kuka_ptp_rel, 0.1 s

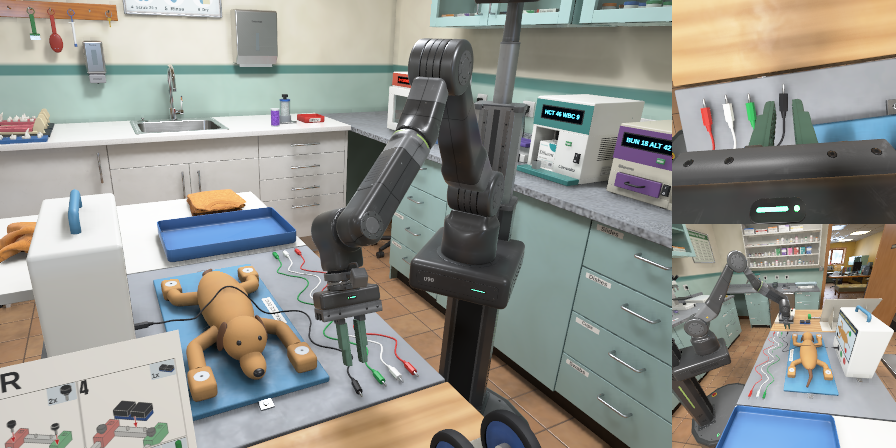R joints 8 50 75 29 46 -76, 653 -64 65, 26 31 -91, 76 -65 0, 18. Torso joints 495. Base. Camera 1307 224 583, -83 -42 -35, -46 89 2

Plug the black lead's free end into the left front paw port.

PTP_REL {A1 0.39, A2 -0.07, A3 0.53, A4 2.42, A5 -1.03, A6 -1.44}
